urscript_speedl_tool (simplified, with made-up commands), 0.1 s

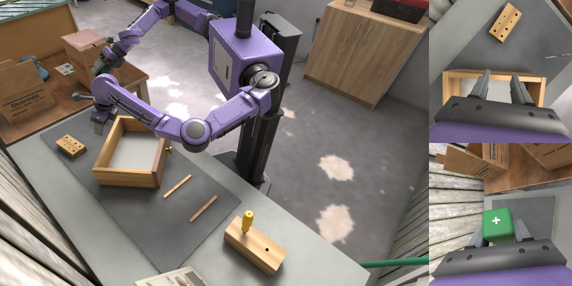R -496 651 1005, -70 63 -34, 33 71 63, 46. L -406 695 702, -34 94 6, 16 0 99, 45. Base. Camera 1624, 3 74 67, 100 -4 0

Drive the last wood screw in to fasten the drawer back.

right: speedl(in_tool([0.017, 0.144, -0.018, -0.19, -0.16, 0.66]), a=5)
right: rq_move(158)
left: speedl(in_tool([0.004, 0.038, 0.004, -0.29, 0.04, 0.63]), a=5)
left: rq_move(133)
set_base([0.000, 0.000, 0.00])
